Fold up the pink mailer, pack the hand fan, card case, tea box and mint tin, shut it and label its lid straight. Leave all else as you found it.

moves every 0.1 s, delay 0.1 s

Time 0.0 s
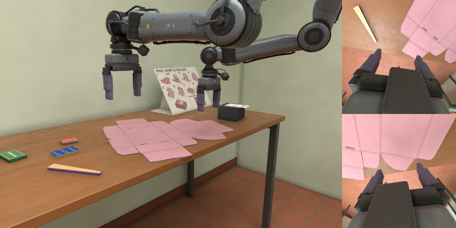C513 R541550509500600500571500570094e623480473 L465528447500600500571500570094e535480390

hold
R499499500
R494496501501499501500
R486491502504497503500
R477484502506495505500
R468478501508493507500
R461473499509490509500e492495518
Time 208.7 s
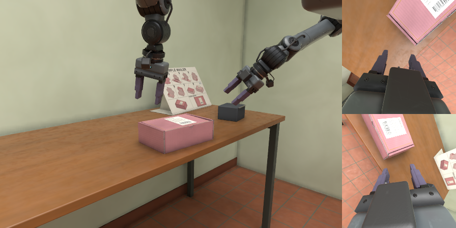C513 R560536499435572526469444577060e671462521 L483531455484597521593522469061e471429379

hold
L500500501
hold
hold
hold
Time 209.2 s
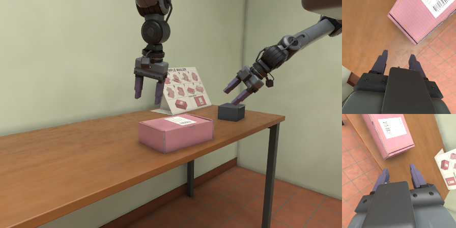C513 R560536498435572526469445577060e670462521 L482531455484597520593522469061e471429380

hold
hold
hold
hold
hold
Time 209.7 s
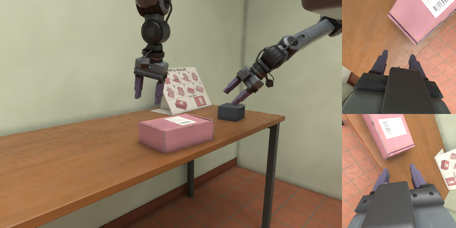C513 R560536498435572526469445577060e670462521 L482531455484597520593522469061e471429380

done
